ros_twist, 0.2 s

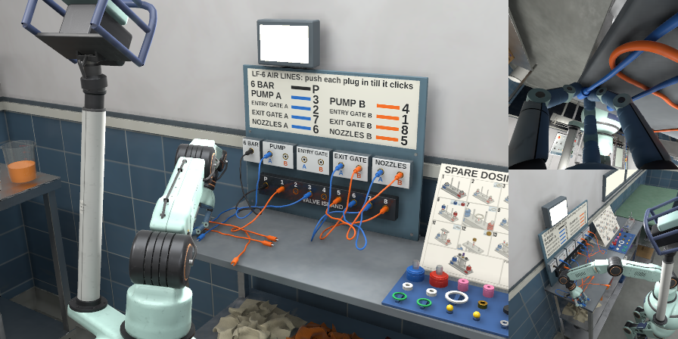R 369 404 871, -55 -13 -82, 18 -98 4, 10, tips 0 -27 145, 2 -4 142, -6 -3 146. Base. Camera -728 -995 1677, 67 67 -32, 70 -71 -3

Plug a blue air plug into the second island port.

twist: {linear: {x: -0.002, y: 0.017, z: 0.098}, angular: {x: 0.11, y: -0.02, z: 0.05}}
gripper: {position: 0.038}
thumb: {thumb_x: 0.000, thumb_y: 0.000, thumb_z: 0.000}
index: {index_x: 0.000, index_y: 0.000, index_z: 0.000}
middle: {middle_x: 0.000, middle_y: 0.000, middle_z: 0.000}
cmd_vel: {linear: {x: 0.000, y: 0.000}, angular: {z: 0.00}}
